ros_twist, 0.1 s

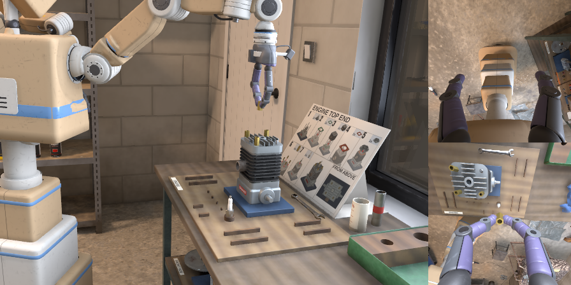R -65 -767 344, -1 0 -100, -87 -49 1, 7, tips 0 -12 146, 0 12 146. L 283 -30 212, 0 0 -100, 0 -100 0, 126, tips 0 75 146, 0 -74 147. Base. Camera -1159 -833 529, 95 16 -27, 18 -98 4

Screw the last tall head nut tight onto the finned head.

right_twist: {linear: {x: 0.199, y: -0.107, z: -0.104}, angular: {x: -0.01, y: -0.02, z: 2.10}}
right_gripper: {position: 0.000}
right_thumb: {thumb_x: 0.000, thumb_y: 0.000, thumb_z: 0.000}
right_index: {index_x: 0.000, index_y: 0.000, index_z: 0.000}
left_twist: {linear: {x: 0.000, y: 0.000, z: 0.000}, angular: {x: 0.00, y: 0.00, z: 0.00}}
left_gripper: {position: 0.126}
left_thumb: {thumb_x: 0.000, thumb_y: 0.000, thumb_z: 0.000}
left_index: {index_x: 0.000, index_y: 0.000, index_z: 0.000}
cmd_vel: {linear: {x: 0.000, y: 0.000}, angular: {z: 0.00}}
